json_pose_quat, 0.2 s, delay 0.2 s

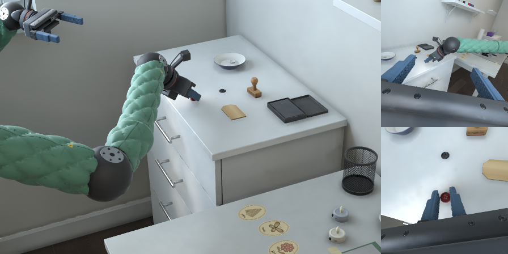R 952 109 25, 67 26 -70, 37 -93 1, 21. L 641 316 222, 66 -75 -7, -75 -65 -9, 110. Camera 351 -1475 928, 30 80 -51, 93 -37 -5
{"right": {"position": [0.952, 0.109, 0.025], "rotation": [0.071, -0.904, -0.175, -0.384], "gripper": 0.021}, "left": {"position": [0.641, 0.316, 0.222], "rotation": [0.251, 0.652, -0.332, 0.633], "gripper": 0.110}}

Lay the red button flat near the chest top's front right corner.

{"right": {"position": [0.952, 0.107, 0.035], "rotation": [0.071, -0.904, -0.175, -0.383], "gripper": 0.019}, "left": {"position": [0.640, 0.316, 0.223], "rotation": [0.251, 0.652, -0.332, 0.634]}}
